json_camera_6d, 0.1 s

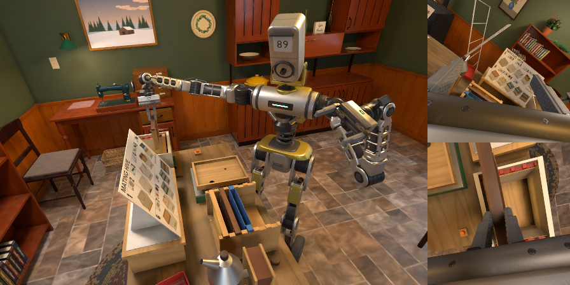R -328 -129 1239, 13 98 17, -97 16 -16, 20. L 361 -48 705, -92 30 -27, -40 -75 53, 110. Base. Camera 826, -5 -86 -51
{"right": {"position": [-0.328, -0.129, 1.239], "rotation": [0.188, 0.142, -0.972, -0.973, 0.161, -0.165], "gripper": 0.020}, "left": {"position": [0.361, -0.048, 0.705], "rotation": [0.041, -0.595, -0.802, -0.400, -0.746, 0.533], "gripper": 0.110}, "base": [0.000, 0.000, 0.000]}

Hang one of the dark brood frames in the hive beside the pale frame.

{"right": {"position": [-0.337, -0.128, 1.248], "rotation": [0.189, 0.147, -0.971, -0.974, 0.156, -0.166], "gripper": 0.000}, "left": {"position": [0.361, -0.048, 0.704], "rotation": [0.041, -0.595, -0.802, -0.400, -0.746, 0.533], "gripper": 0.110}, "base": [0.000, 0.000, 0.000]}
